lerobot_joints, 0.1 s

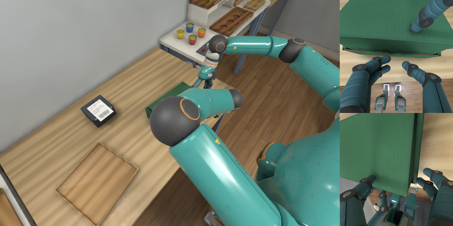R joints 93 54 -63 84 -74 79 -41, 539 -89 944, -8 40 -92, -1 -92 -40, 96, tips 0 -54 146, 12 65 145, -12 52 147. L joints 132 35 -107 114 -105 63 23, 469 -9 930, 47 1 -88, 3 -100 1, 24, tips 0 21 145, 12 -20 146, -12 -21 147. Torso joints 442. Base. Camera 240 357 1564, 42 -37 -83, -67 -74 -1
{"right_j1.pos": 92.8, "right_j2.pos": 53.6, "right_j3.pos": -63.1, "right_j4.pos": 84.3, "right_j5.pos": -74.3, "right_j6.pos": 79.3, "right_j7.pos": -41.3, "right_grip.pos": 76, "right_thumb_x.pos": 0.0, "right_thumb_y.pos": -54.5, "right_thumb_z.pos": 145.7, "right_index_x.pos": 11.5, "right_index_y.pos": 64.7, "right_index_z.pos": 144.7, "right_middle_x.pos": -11.5, "right_middle_y.pos": 52.0, "right_middle_z.pos": 146.8, "left_j1.pos": 131.8, "left_j2.pos": 35.4, "left_j3.pos": -107.4, "left_j4.pos": 114.4, "left_j5.pos": -104.7, "left_j6.pos": 63.5, "left_j7.pos": 23.5, "left_grip.pos": 19, "left_thumb_x.pos": 0.0, "left_thumb_y.pos": 21.1, "left_thumb_z.pos": 145.0, "left_index_x.pos": 11.5, "left_index_y.pos": -20.1, "left_index_z.pos": 146.3, "left_middle_x.pos": -11.5, "left_middle_y.pos": -20.5, "left_middle_z.pos": 146.6, "t1.pos": 442.5, "forward.pos": 0.0, "left.pos": 0.0, "turn_left.pos": 0.0}

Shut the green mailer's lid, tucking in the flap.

{"right_j1.pos": 94.9, "right_j2.pos": 53.4, "right_j3.pos": -65.9, "right_j4.pos": 87.3, "right_j5.pos": -79.2, "right_j6.pos": 80.0, "right_j7.pos": -37.4, "right_grip.pos": 69, "right_thumb_x.pos": 0.0, "right_thumb_y.pos": -52.1, "right_thumb_z.pos": 145.8, "right_index_x.pos": 11.5, "right_index_y.pos": 52.7, "right_index_z.pos": 146.8, "right_middle_x.pos": -11.5, "right_middle_y.pos": 51.2, "right_middle_z.pos": 146.8, "left_j1.pos": 132.7, "left_j2.pos": 40.7, "left_j3.pos": -107.8, "left_j4.pos": 120.1, "left_j5.pos": -103.8, "left_j6.pos": 66.5, "left_j7.pos": 28.8, "left_grip.pos": 19, "left_thumb_x.pos": 0.0, "left_thumb_y.pos": 21.2, "left_thumb_z.pos": 145.0, "left_index_x.pos": 11.5, "left_index_y.pos": -19.7, "left_index_z.pos": 146.4, "left_middle_x.pos": -11.5, "left_middle_y.pos": -20.8, "left_middle_z.pos": 146.5, "t1.pos": 442.5, "forward.pos": -0.1, "left.pos": 0.0, "turn_left.pos": 0.0}
